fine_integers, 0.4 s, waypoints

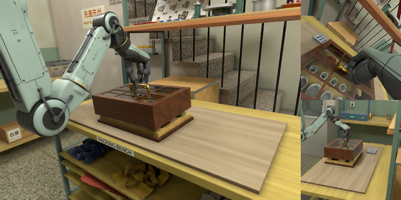R 526 -45 177, 4 -7 -100, 98 -17 5, 6, tips 19 44 148, 30 69 149, 8 69 150, -14 52 67. Base. Camera -151 -499 351, 82 49 -29, 50 -87 -5
52641,-4482,17719,23432,19700,-187,569,1899,4436,14822,2996,6913,14950,763,6917,14997,-1424,5157,6725,0,0,0

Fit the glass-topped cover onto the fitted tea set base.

52519,-4413,17276,23216,19683,-53,0,2186,7250,13620,2846,5520,14395,676,5350,14128,-1428,5165,6728,3,1,-4
